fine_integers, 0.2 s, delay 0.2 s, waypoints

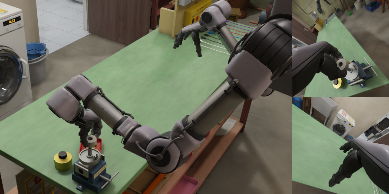R 531 -276 287, 0 0 -100, 100 0 0, 96, tips 15 -12 123, 26 105 124, 5 106 125, -16 106 122, -40 102 103. L 499 323 183, 0 0 -100, -20 98 0, 34, tips 15 -22 124, 23 -71 125, 5 -71 125, -12 -42 56, -28 -39 51. Base. Camera -201 990 987, 50 -67 -55, -78 -62 6
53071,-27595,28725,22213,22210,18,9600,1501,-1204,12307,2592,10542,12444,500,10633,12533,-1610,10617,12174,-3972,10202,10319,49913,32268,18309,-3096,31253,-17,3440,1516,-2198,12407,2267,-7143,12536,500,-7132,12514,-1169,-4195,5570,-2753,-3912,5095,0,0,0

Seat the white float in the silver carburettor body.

52991,-27648,28707,22215,22213,4,9600,1499,-1201,12307,2592,10539,12445,500,10631,12533,-1610,10615,12175,-3972,10200,10320,49882,32547,17209,-2730,31320,-39,2011,1591,-3362,12169,2173,-6495,12420,500,-6520,12359,-1157,-4199,5562,-2729,-3919,5087,1,7,1
